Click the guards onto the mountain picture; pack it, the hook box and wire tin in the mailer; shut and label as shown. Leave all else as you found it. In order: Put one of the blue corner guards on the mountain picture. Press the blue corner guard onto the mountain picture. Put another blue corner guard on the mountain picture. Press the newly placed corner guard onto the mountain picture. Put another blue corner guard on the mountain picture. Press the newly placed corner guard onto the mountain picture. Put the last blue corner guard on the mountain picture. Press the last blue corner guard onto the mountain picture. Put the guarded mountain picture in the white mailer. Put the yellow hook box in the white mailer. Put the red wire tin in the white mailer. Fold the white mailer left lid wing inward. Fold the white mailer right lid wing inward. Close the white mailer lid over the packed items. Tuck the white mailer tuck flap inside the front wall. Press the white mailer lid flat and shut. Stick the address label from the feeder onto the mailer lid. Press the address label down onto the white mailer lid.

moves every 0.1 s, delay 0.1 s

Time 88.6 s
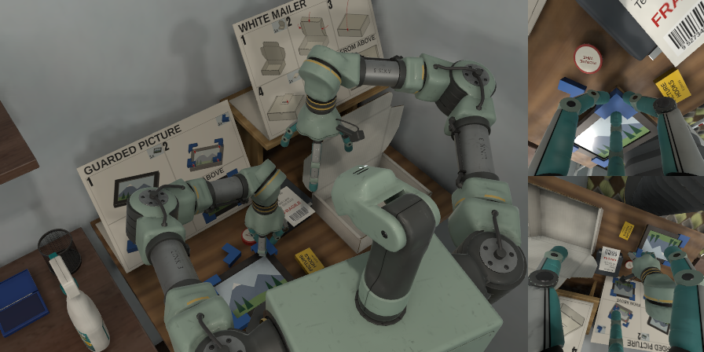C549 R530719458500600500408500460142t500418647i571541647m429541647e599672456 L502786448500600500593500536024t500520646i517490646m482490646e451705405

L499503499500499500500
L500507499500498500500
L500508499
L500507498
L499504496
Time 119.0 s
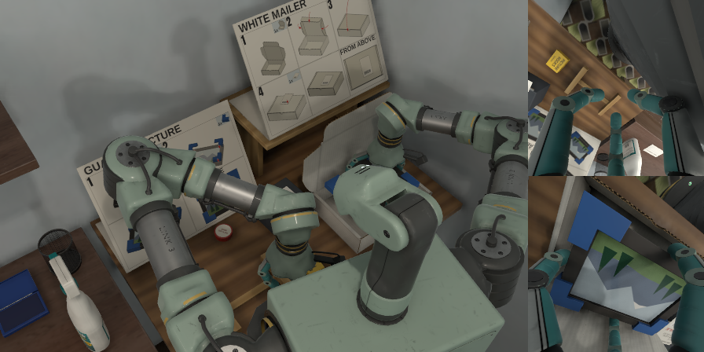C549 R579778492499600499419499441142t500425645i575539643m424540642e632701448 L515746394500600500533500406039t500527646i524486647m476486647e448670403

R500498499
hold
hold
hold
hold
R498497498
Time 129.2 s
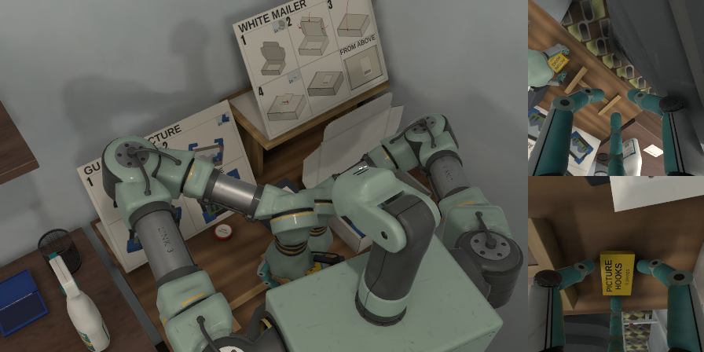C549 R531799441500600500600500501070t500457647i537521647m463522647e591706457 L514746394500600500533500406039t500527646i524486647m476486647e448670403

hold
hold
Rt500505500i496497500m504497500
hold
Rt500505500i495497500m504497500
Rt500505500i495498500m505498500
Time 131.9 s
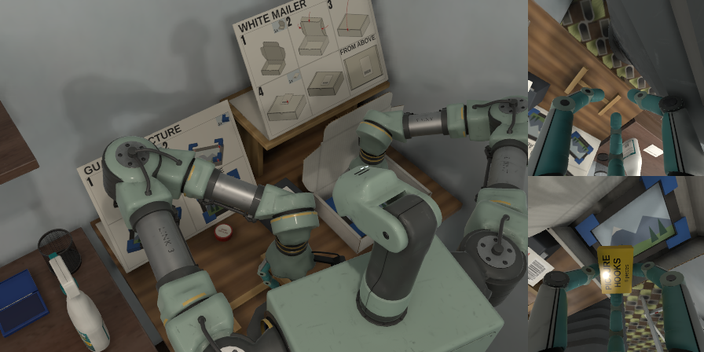C549 R567773477499600500588500453045t500468646i528516646m477514645e627689451 L515746394500600500533500406039t500527646i524486647m476486647e448670402

R538520543501516500500
R524522527501512500500m505498498
R513516513
hold
hold
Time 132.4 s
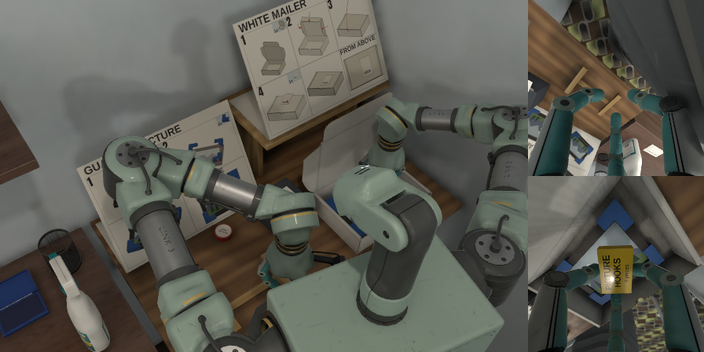C549 R579780491499600499578500437045t500468646i528516646m477514645e630693449 L515746394500600500533500406039t500527646i524486647m476486647e448670402

hold
hold
Ri489487495m504498499
R499503497
R497510495500502500500
R497518494
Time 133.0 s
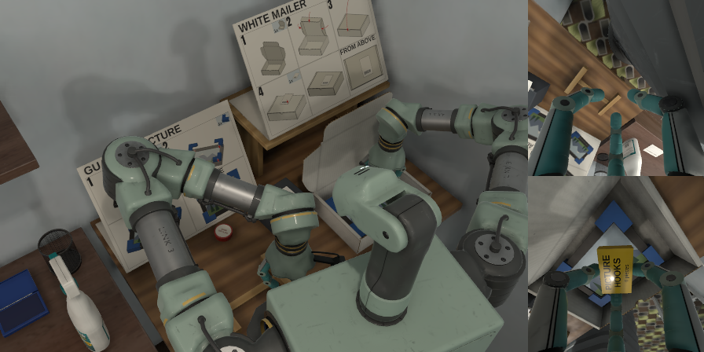C549 R580780491500600500578500437045t500468646i528516647m476514645e630693449 L514746394500600500533500406039t500527646i524486647m476486647e448670402

R497525495
R498528497
R499527497t501511497i489487494m503498499
R499522498
R500516498
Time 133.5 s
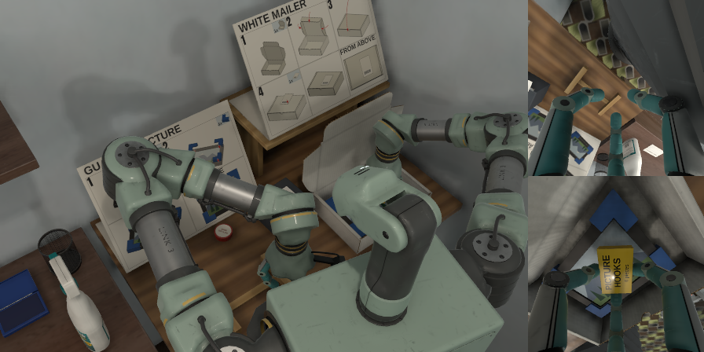C549 R579790490500600500577500436045t500468646i528516647m476514645e628699450 L514746394500600500533500406039t500527646i524486647m476486647e448670402

R500509498e494505502
Re495501502
hold
R499499499
hold
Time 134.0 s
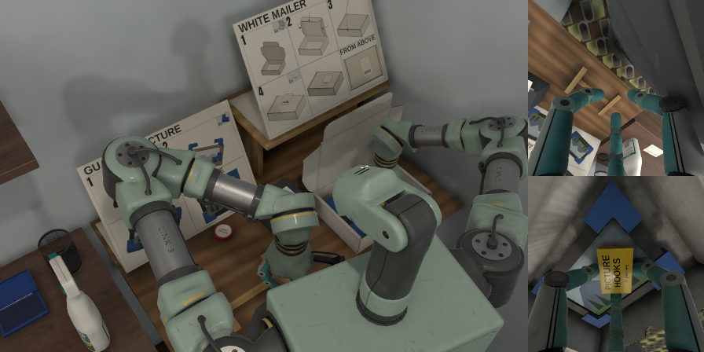C549 R579794490500600500577500436045t500468646i528515646m476514645e627701450 L514746394500600500533500406039t500527646i524486647m476486647e448670402

hold
hold
R500498498t500506499i494493498m501499500
Rt500499500i499500500m501500500
Rt500499500i501501500m499501500
Rt500498500i502501500m498502500
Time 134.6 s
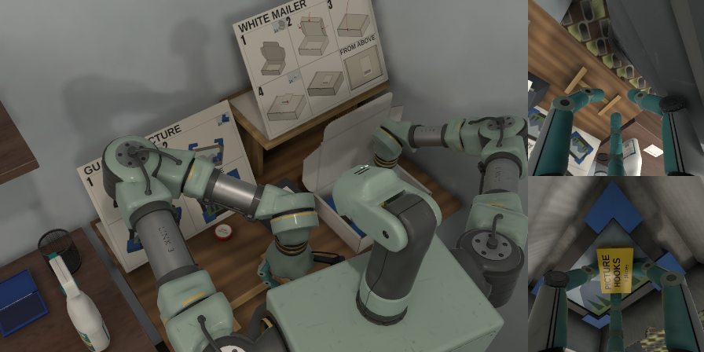C549 R579795490500600500577500436047t500467647i528516647m476514646e626701450 L514746394500600500533500406039t500527646i524486647m476486647e448670403

Rt500497500i503501500m496502500
Rt500495500i504502500m493504501
Rt500496500
Rt500499500m495503501
hold
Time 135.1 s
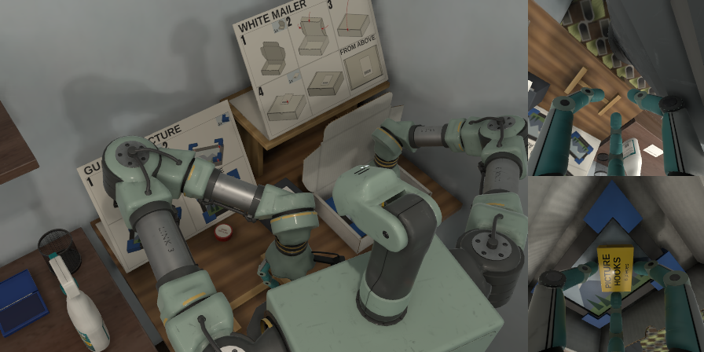C549 R579795490499600500577500436058t500461647i533518647m470518646e627701450 L514746394500600500533500405039t500527646i524486647m476486647e448670403

Rm498501500
R499495498
R500490498
R500481499
R500473499
R499473498
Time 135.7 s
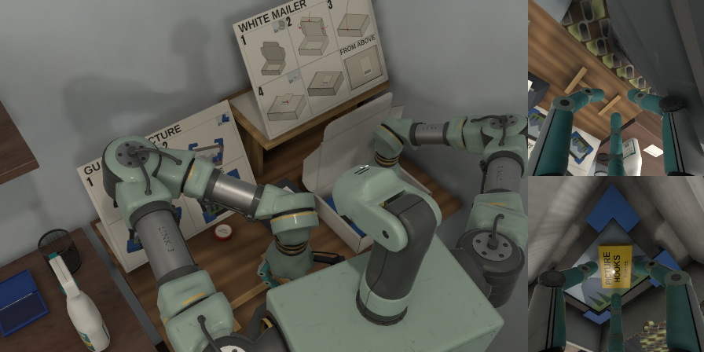C549 R579792490500600500577500436061t500462647i534519647m467519647e627700450 L514746394500600500533500406039t500527646i524486647m476486647e448670403

R499480498
hold
hold
hold
hold
R496486493500496500500t500499500m499500500
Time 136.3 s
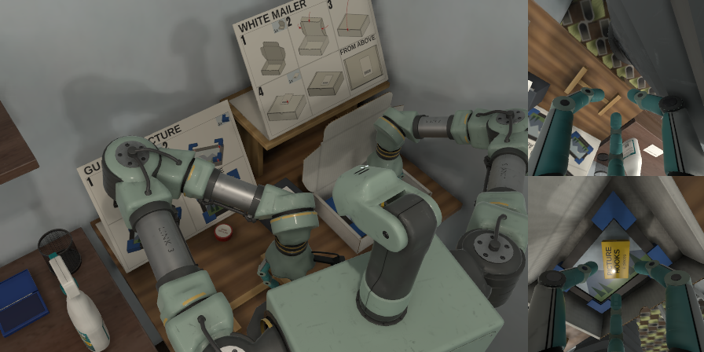C549 R579786490499600500577500436061t500462647i534519647m467519647e629696450 L514746394500600500533500405039t500527646i524486647m476486647e448670402

R490474484501490501500
R478470466501479501500
R466475449501468501500
R457485435501459501500
R453492429502455501500
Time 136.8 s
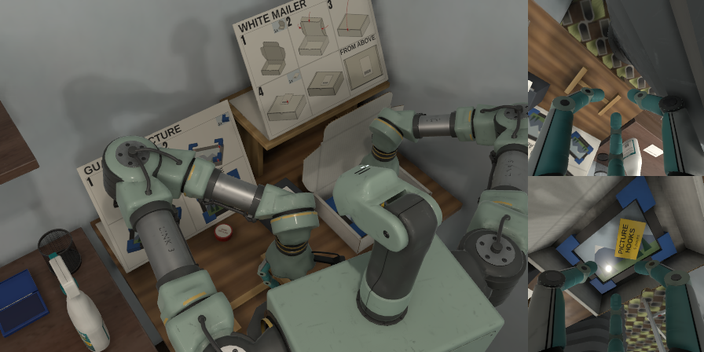C549 R572778480498600501589502455062t500461647i534519647m466519647e631692449 L515746394500600500533500406039t500527646i524486647m476486647e448670402

R450496428502453501500
R446497431502452501500e461495517
R438498442502452501500e444495520
R430498456502452501500
R422498476503453500500
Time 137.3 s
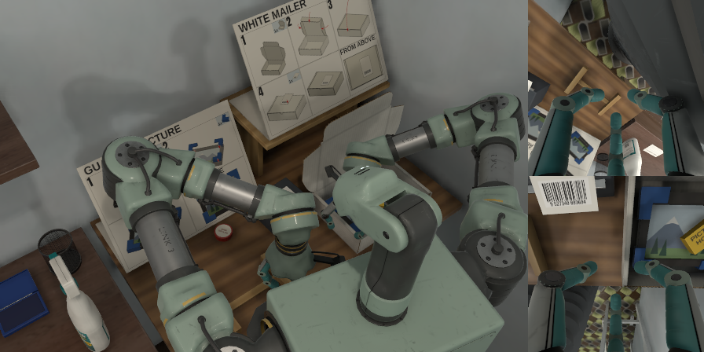C549 R551777454496600502598503518062t500461647i534519647m466519647e620689454 L515746394500600500533500406039t500527646i524486647m476486647e448670402

R418498494503452500500
R415498509503453500500
R415498516503452501500
R415498520504453501500
R416498521504452501500
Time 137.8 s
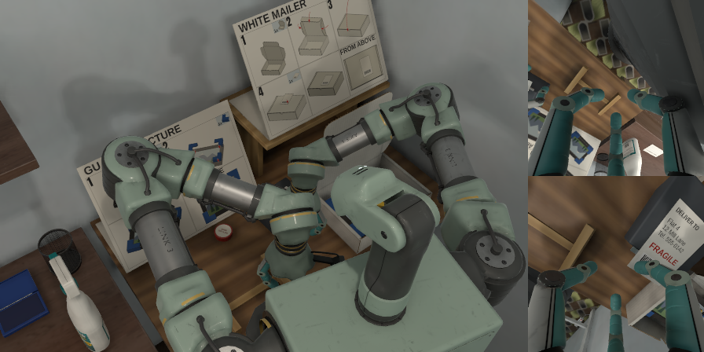C549 R519777454495600503568501574062t500461647i534519647m466519647e588687459 L514746394500600500533500406039t500527646i524486647m476486647e448670403

R416499521505452500500
R417500521505452500500
R420505520505453500500
R425511519505456500500
R443520514504463500500
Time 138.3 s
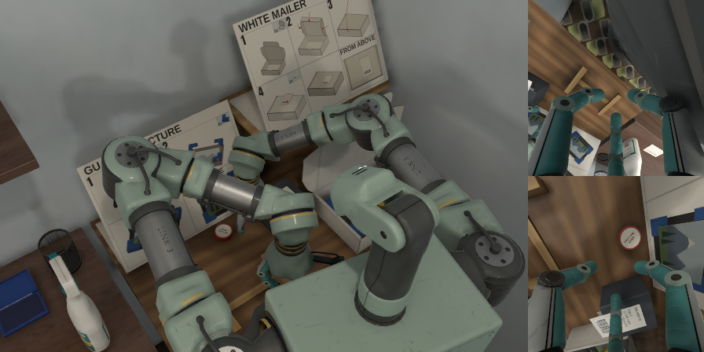C549 R486778463493600504510496599062t500461647i534519647m466519647e557689453 L514746393500600500533500406039t500527646i524486647m476486647e448670403

R462526509504471501500
R482526504503482501500
R494521502
R499514500
R501509500
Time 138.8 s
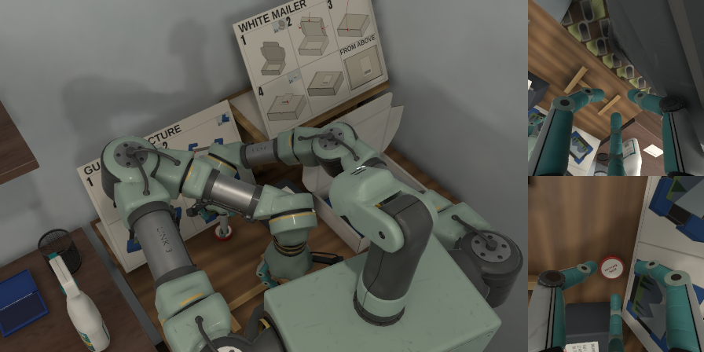C549 R473787466491599505479493597062t500461647i534519647m466519647e541700444 L514746393500600500533500406039t500527646i524486647m476486647e448670403

R501506499
hold
R501501499
hold
hold
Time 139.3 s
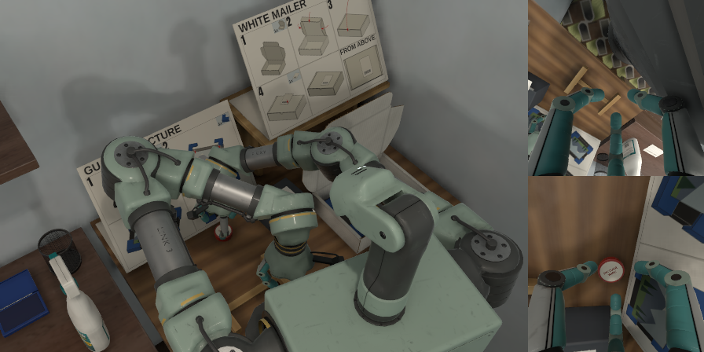C549 R473790466491599506478492597062t500461647i534519647m466519647e540703443 L514746393500600500533500406039t500527646i524486647m476486647e448670403

hold
hold
hold
R502498498
R503498498
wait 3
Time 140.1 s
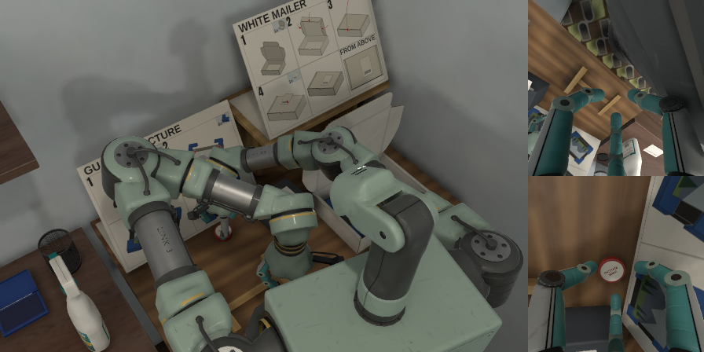C549 R473790466491599506478492597062t500461647i534519647m466519647e541702443 L514746393500600500533500406039t500527646i524486647m476486647e448670403

R504506499
R506514498
R507520498
R506521498
R505517499
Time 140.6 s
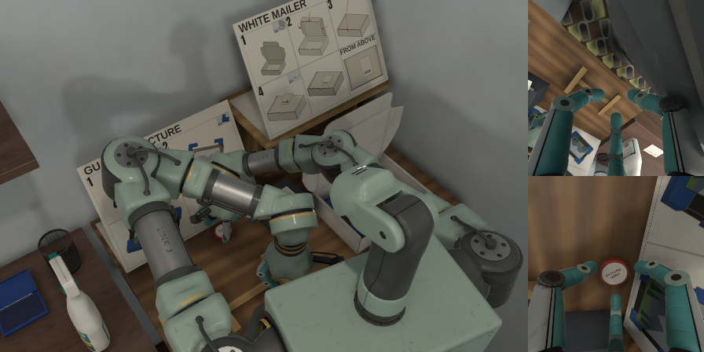C549 R475794466491599506478492597062t500461647i534519647m466519647e541705443 L514746393500600500533500406039t500527646i524486647m476486647e448670403

R503512499
R502507498
hold
hold
hold
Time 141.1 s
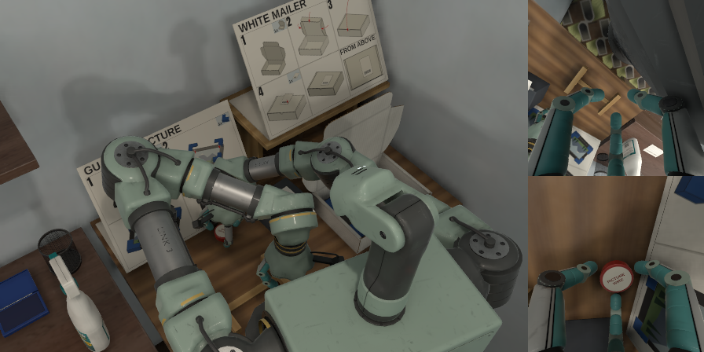C549 R475799466491599506478492597062t500461647i534519647m466519647e541709442 L514746393500600500533500406039t500527646i524486647m476486647e448670403

Rt500505500i495498500m505498500
hold
Rt500506500i495498500m505498500
Rt500506500i496497500m504497500
Rt500506500i496497500m504497500
Rt500506500i496497500m504497500
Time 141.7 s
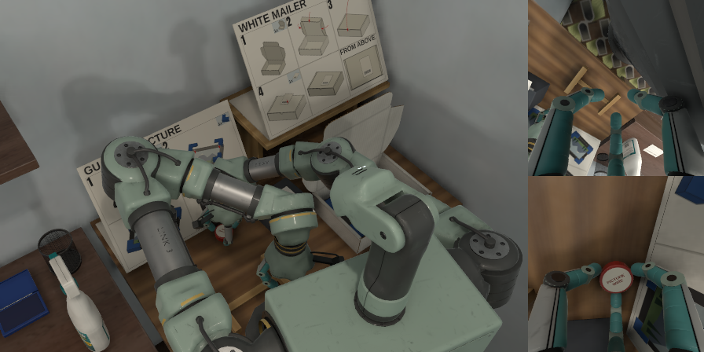C549 R475799466491599506478493597048t500468647i528516647m472516647e541709442 L514746393500600500533500406039t500527646i524486647m476486647e448670403

Rt500501500i499499500m501499500
Rt500505498i493496498m506496498
Rt500509496i488493495m512493495
Rt500512496i485491494m515492494
R501490499499506500500
R501476499498517501500
R502461499497532502500
R504451498496547503500
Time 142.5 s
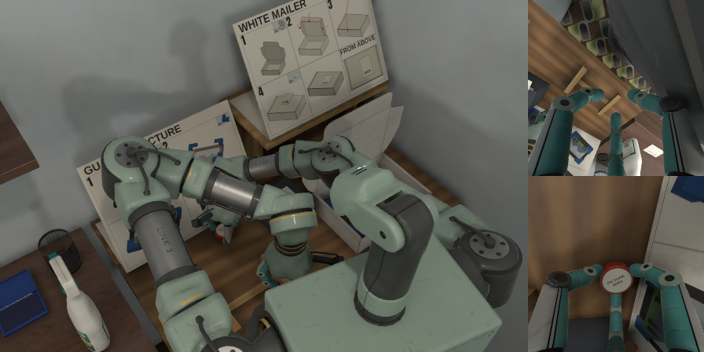C549 R475797466491599505484493598044t500471646i526515646m474515646e541707442 L514746393500600500533500406039t500527646i524486647m476486647e448670403

R510449496494557503500
R516450494494563504500
R525456491493565504500
R534464488493566503500
R541474485493567503500
